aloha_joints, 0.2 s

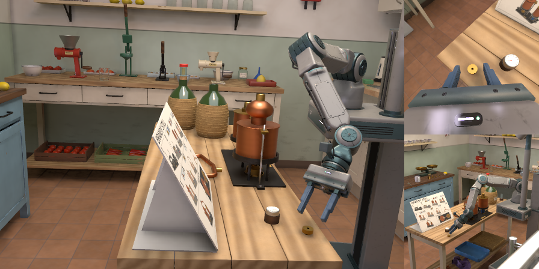R joints -49 77 43 82 52 -44 110, 304 683 814, 44 55 -71, 79 -62 0, 52. Torso joints 589. Base. Camera 543 1585 1231, 5 -97 -25, -100 -7 5
[-0.854, 1.345, 0.746, 1.428, 0.909, -0.773, 1.915, 0.47, 0.589, 0.000, 0.000, 0.000]

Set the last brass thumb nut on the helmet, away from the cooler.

[-0.849, 1.344, 0.746, 1.431, 0.905, -0.773, 1.920, 0.47, 0.589, 0.000, 0.000, 0.000]
